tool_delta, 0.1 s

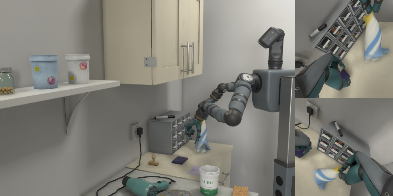R 350 412 1859, -6 99 -9, -90 -1 44, 0, tips 16 34 124, 19 47 124, 6 45 62, -10 43 56, -22 42 51. L 266 498 1696, 3 100 -9, 68 -9 -73, 22, tips 16 -21 125, 15 -72 125, 7 -43 74, -10 -40 66, -22 -39 60. Camera 621, 0 15 99, 100 1 0

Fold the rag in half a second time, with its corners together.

R477483530499500504501t500509497i500490496m500500500r501500500l500500500 L500500500500500500501t500500500i500500500m500500499r500500499l500500500
